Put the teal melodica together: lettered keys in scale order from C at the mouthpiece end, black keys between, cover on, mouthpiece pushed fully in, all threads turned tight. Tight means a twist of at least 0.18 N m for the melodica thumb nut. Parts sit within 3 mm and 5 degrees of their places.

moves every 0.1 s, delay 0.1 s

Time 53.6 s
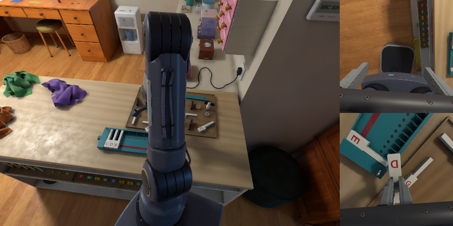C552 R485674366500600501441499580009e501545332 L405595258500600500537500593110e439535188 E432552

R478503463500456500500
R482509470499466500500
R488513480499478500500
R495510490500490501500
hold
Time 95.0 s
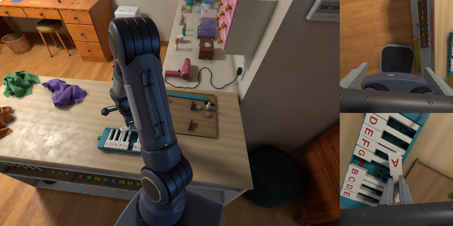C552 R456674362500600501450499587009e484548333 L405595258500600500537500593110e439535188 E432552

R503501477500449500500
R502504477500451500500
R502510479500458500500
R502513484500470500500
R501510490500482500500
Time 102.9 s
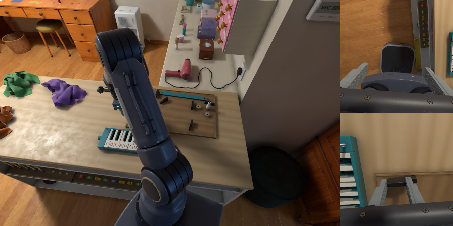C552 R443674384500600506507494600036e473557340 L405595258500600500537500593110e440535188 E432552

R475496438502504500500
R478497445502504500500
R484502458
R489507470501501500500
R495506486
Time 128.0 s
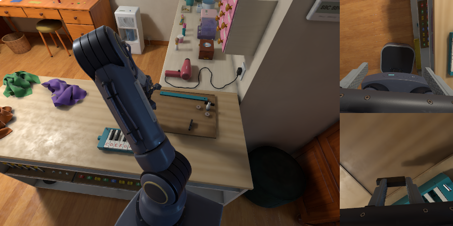C552 R470674378497600504568505427036e465553329 L405595258500600500537500593110e439535188 E432552

R471496450501547501500
R473497453501542501500
R478502462501532500500
R485507474501520500500
R493507487500509500500
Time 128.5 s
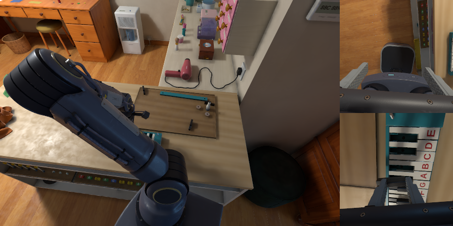C552 R456673355501600508497508400036e448552304 L405595258500600500537500593110e440535188 E432552

hold
hold
hold
hold
R500503500500500501500
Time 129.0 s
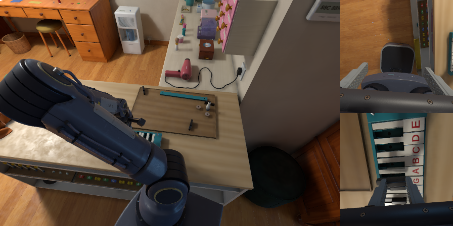C552 R454675351502600508489508401036e446553301 L405595258500600500537500593110e440535188 E432552

R500508500
R500509500
R500507499
R500503498
R501502497
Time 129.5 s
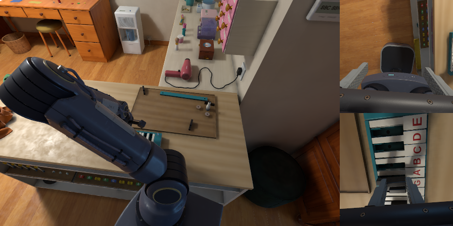C552 R454678351501600508489508401036e446554304 L405595258500600500537500593110e440535188 E432552

R501503498497500501500
R501505499494500501500
R501506500493500501500
R501506500495500501500
R500504500
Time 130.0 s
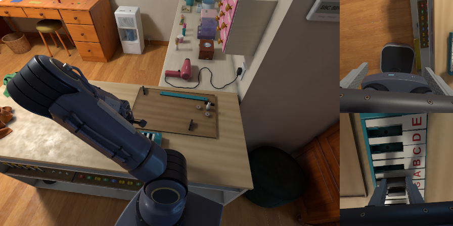C552 R454681351500600501488501401036e445556308 L405595258500600500537500593110e440535188 E432552

R500501500499500500500
hold
hold
R501499500500500500510
R501499500500500500506
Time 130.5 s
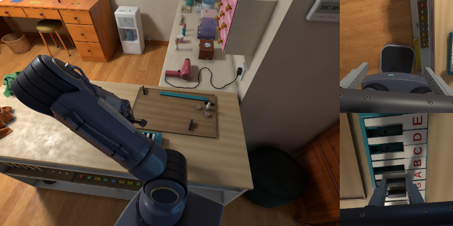C552 R454682351500600499488499401036e445557310 L405595258500600500537500593110e440535188 E432552

hold
hold
hold
hold
hold
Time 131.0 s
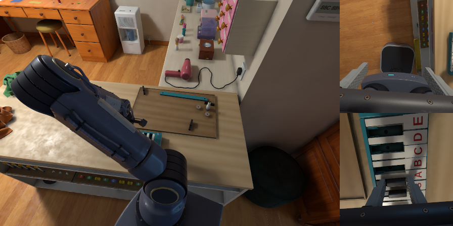C552 R454682352500600499488499401042e445557310 L405595258500600500537500593110e440535188 E432552

hold
R502485499
R507472501
R524468507501502501500
R543476513500504500505
R557486518500504500500
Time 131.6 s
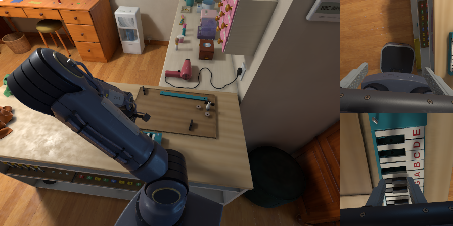C552 R461672354499600500487500401042e450552307 L405595258500600500537500593110e440535188 E432552

R563495521500504500500
R563499521500505500500
R565500521500505499500
R565500520501505499500e526506534
R563499520501504499500
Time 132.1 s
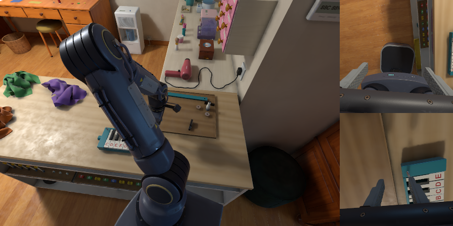C552 R492670364499600499479499402047e465549323 L405595258500600500537500593110e439535188 E432552

R563499520501504500500
R562500520500504500500
R559502519500504500500
R550506516501504499500
R535513510
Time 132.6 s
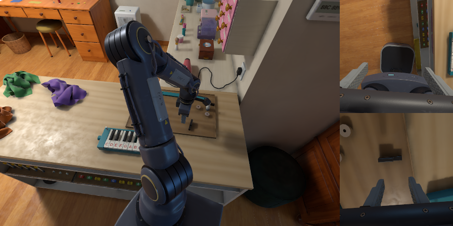C552 R524670375499600500472499404047e480555340 L405595258500600500537500593110e439535188 E432552

R519518504
R508513501500500500500
hold
hold
hold
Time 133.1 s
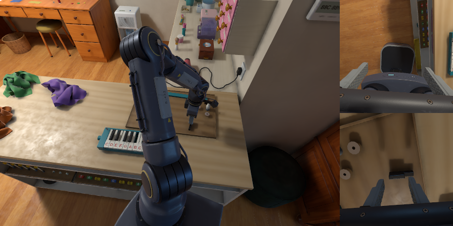C552 R531676377500600500470500405047e485561348 L405595258500600500537500593110e439535188 E432552

R500509499
R500519498501501500500
R500521498
R500514498
R500507499
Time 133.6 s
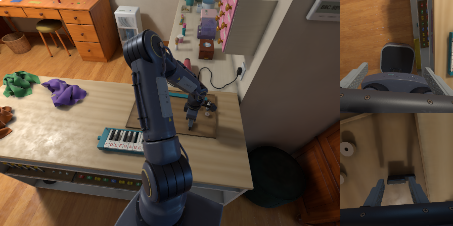C552 R531683377500600500469500405047e486565351 L405595258500600500537500593110e439535188 E432552

hold
hold
R500499499500500500460
R500499499500500500460
R501499499500500500460
R501499499500500500460
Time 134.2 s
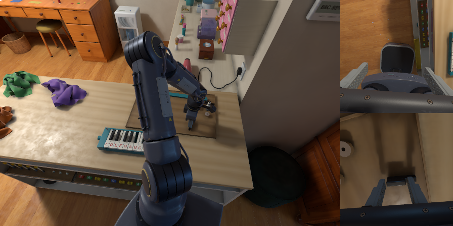C552 R531684377500600500469500405037e486566352 L405595258500600500537500593110e439535188 E432552

R501499499500500500490
R500499499500500500490
R500499499500500500490
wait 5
R500484499
R499467498500497500500e493480482
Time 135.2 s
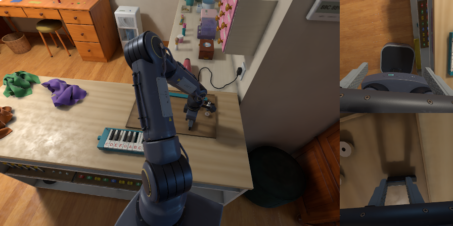C552 R531684377500600500469500405036e486566352 L405595258500600500537500593110e439535188 E432552

R491457495500484500500
R480459490499469500500
R469472486499457500500
R463487484498451499500
R462497484498449499500
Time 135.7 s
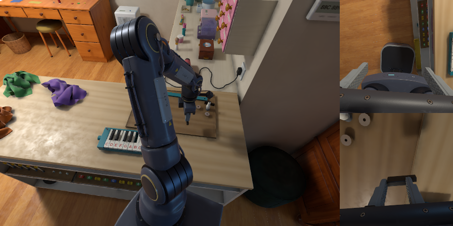C552 R521667373500600500516500401036e485551337 L405595258500600500537500593110e439535188 E432552

R462499484498448499500
R463500484499448499500
R465499485499450499500
R466499486499451499500
R466499486499449499500
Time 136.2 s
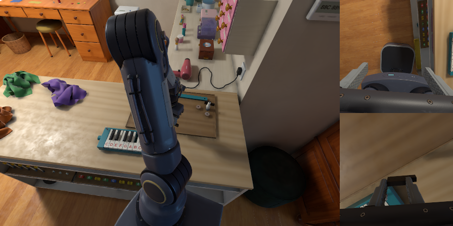C552 R504666366504600499584496446036e487543326 L405595258500600500537500593110e439535188 E432552

R466500486499449499500
R467499486500450499500
R465499486500450499500e497496491
R465499486500451499500
R463500485501449499500
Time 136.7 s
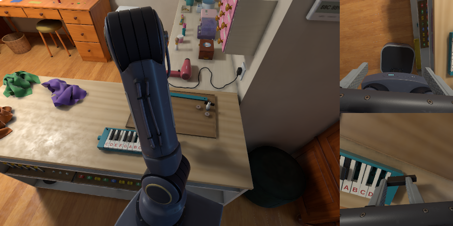C552 R484666359506600503591494542036e488540320 L405595258500600500537500593110e439535188 E432552

R461500485501448499500
R460503484501451499500
R460508485501453499500
R471516489501466500500
R483520493500480501500
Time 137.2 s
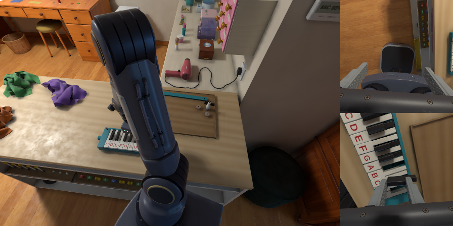C552 R463669352503600509524491597036e483540319 L405595258500600500537500593110e439535188 E432552

R494514497500492501500
hold
R501500499
hold
R501500499
R502504499
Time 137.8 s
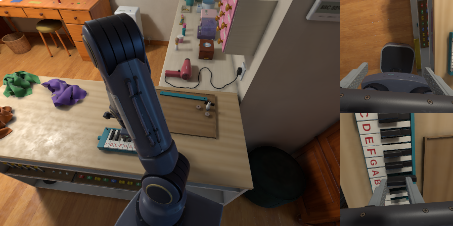C552 R461674351501600509513491599036e477543322 L405595258500600500537500593110e439535188 E432552

R503509499500500499500
R502510499
R501508499
R500504498
R500502497
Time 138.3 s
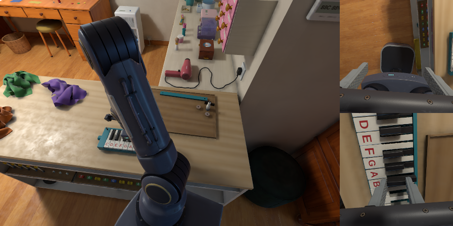C552 R461678351502600509513491599036e474545324 L405595258500600500537500593110e440535188 E432552

R500503498497500501500
R501505499494500501500
R501506500493500501500
R501505500495500501500
R501503500
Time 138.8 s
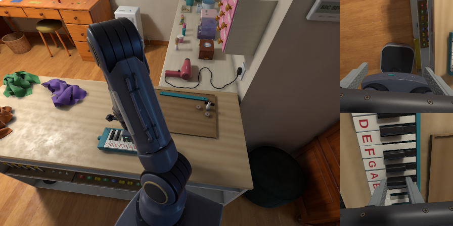C552 R461680350501600504513496599036e476548329 L405595258500600500537500593110e439535188 E432552

hold
R501500499500500500500
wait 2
R501500499500500500510
R501500499500500500506
hold
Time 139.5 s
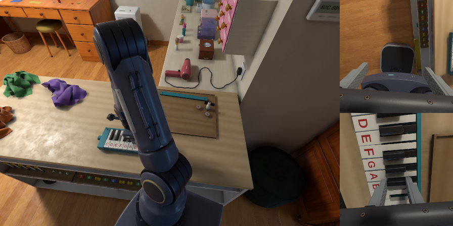C552 R461681350500600500513500599036e477548331 L405595258500600500537500593110e439535188 E432552

hold
hold
hold
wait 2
R500485499
R503471501500501500500
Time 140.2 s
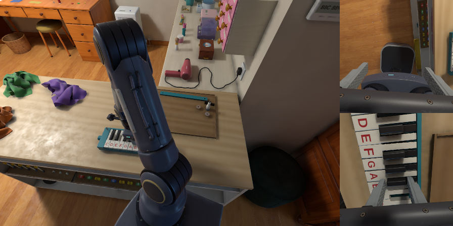C552 R461682350500600500513500599042e477549331 L405595258500600500537500593110e439535188 E432552

R516462509501508500500
R530465518500516500505
R543478527500521500500
R552491533500524500500
R555499535500527499500
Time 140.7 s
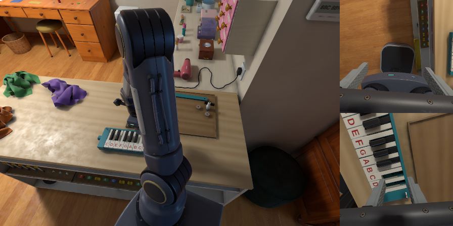C552 R472667358500600500532500595046e493540324 L405595258500600500537500593110e439535188 E432552

R556500535500529499500
R557499535500530500500
R558499535501530500500
R558499536501531500500
R556499535501531500500
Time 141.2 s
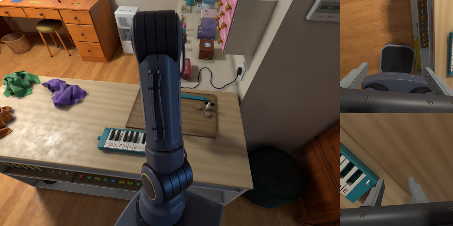C552 R501666376500600500574500567047e497544330 L405595258500600500537500593110e439535188 E432552

R555499535500531500500
R557499535500531500500
R557499535501530499500
R555498534501529499500e508531531
R555498534501527500500e512535531
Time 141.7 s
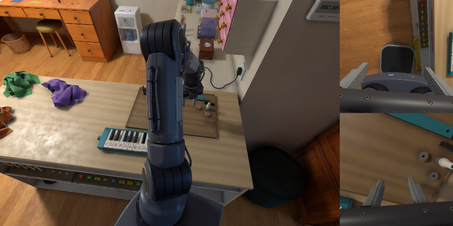C552 R527666393500600500597500522047e499555345 L405595258500600500537500593110e439535188 E432552

R556500534501526500500
R550507531501523500500
R541515525501518500500
R525521515501511500500
R511522506501505500500
